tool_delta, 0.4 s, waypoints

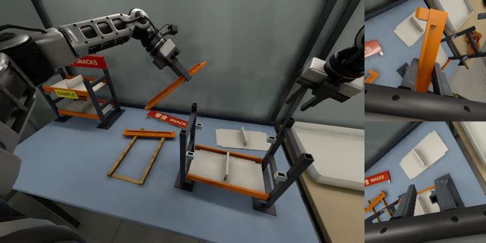R 340 233 370, -5 91 40, 84 25 -48, 34. L 13 205 491, 68 73 -9, 33 -42 -84, 26. Base. Head 24 39. Camera 545, 0 63 77, 100 0 0

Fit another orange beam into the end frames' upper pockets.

R505415505532517472500 L613546532493532471490
